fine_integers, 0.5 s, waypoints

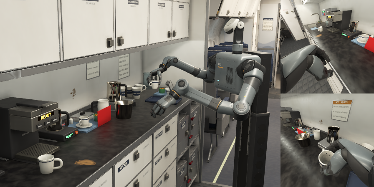R 425 -459 181, 23 52 -82, 92 -38 2, 48, tips 16 14 123, 26 78 125, 6 79 125, -13 42 56. L 657 109 116, 29 -41 -86, -82 -57 -1, 27, tips 17 -25 123, 25 -68 125, 6 -69 125, -13 -40 67. Base. Camera 1438 1918 664, -35 -91 -21, -94 35 0
42478,-45853,18091,-22688,-15256,-7181,4780,1636,1403,12333,2635,7777,12497,560,7889,12456,-1349,4206,5635,65738,10930,11561,24997,-13118,6817,2729,1707,-2470,12339,2546,-6838,12468,560,-6860,12482,-1308,-3999,6659,0,0,0

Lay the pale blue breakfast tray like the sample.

42565,-46153,17900,-22680,-15222,-7151,3289,1800,3213,12087,2544,6818,12321,560,6932,12234,-1336,4211,5627,66036,10510,11432,25005,-13122,6758,2729,1713,-2451,12341,2538,-6844,12466,560,-6854,12485,-1323,-3997,6670,7553,-872,-2370
